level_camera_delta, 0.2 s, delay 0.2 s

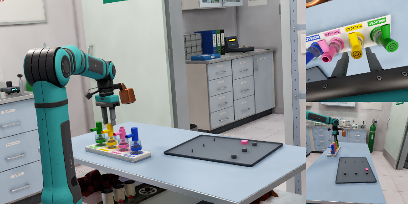R -223 394 1828, 0 100 1, -70 -1 71, 41. Camera 530, -1 17 98, 100 8 0

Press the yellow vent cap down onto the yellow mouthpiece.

R500503500500500500460
